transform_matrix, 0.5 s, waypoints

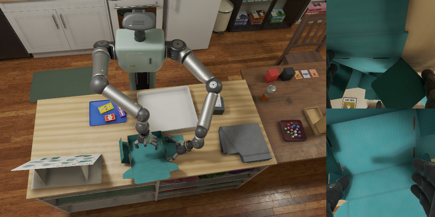R 630 26 129, 10 9 -99, -3 100 9, 98, tips 0 -59 145, 23 56 146, 0 57 146, -23 56 146. L 636 158 35, -3 -76 -65, 100 -6 2, 126, tips 0 75 144, 23 -76 145, 0 -75 145, -23 -90 137. Base. Camera 1189 32 1584, -49 7 -87, 6 100 4
right matrix: -0.995 -0.027 0.096 0.630 -0.018 0.996 0.090 0.026 -0.098 0.088 -0.991 0.129; gripper: 0.098; thumb: 0.000 -0.059 0.145; index: 0.023 0.056 0.146; middle: 0.000 0.057 0.146; ring: -0.023 0.056 0.146
left matrix: 0.056 0.998 -0.033 0.636 0.652 -0.061 -0.756 0.158 -0.756 0.021 -0.654 0.035; gripper: 0.126; thumb: 0.000 0.075 0.144; index: 0.023 -0.076 0.145; middle: 0.000 -0.075 0.145; ring: -0.023 -0.090 0.137
base: 0.000 0.000 0.000

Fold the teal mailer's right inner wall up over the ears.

right matrix: -0.995 -0.023 0.095 0.628 -0.013 0.994 0.108 0.025 -0.096 0.106 -0.990 0.131; gripper: 0.093; thumb: 0.000 -0.057 0.145; index: 0.023 0.055 0.147; middle: 0.000 0.054 0.147; ring: -0.023 0.054 0.147
left matrix: 0.056 0.998 -0.032 0.636 0.652 -0.061 -0.756 0.159 -0.756 0.022 -0.654 0.034; gripper: 0.095; thumb: 0.000 0.052 0.151; index: 0.023 -0.059 0.150; middle: 0.000 -0.059 0.150; ring: -0.023 -0.073 0.145
